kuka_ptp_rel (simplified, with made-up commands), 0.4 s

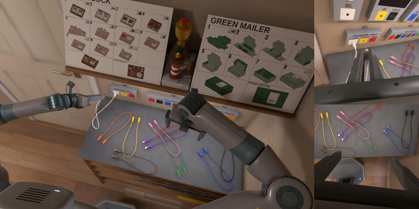R joints 142 55 -121 121 114 -85 69, 490 -312 450, 13 -2 -99, -19 -98 0, 128. L joints 68 54 -77 118 47 -45 69, 686 156 250, 64 -49 -59, -27 -87 43, 11. Torso joints 764. Base. Camera 81 -250 1285, 52 8 -85, 21 -98 4

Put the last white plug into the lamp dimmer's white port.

R: PTP_REL {A1 -0.05, A2 0.03, A3 -0.04, A4 0.11, A5 -0.09, A6 0.08, A7 0.07}
L: PTP_REL {A1 1.53, A2 -4.05, A3 2.68, A4 -6.30, A5 -0.36, A6 -5.68, A7 7.18}
L: GRIP(0.0)
SET_torso({t1 0.9})
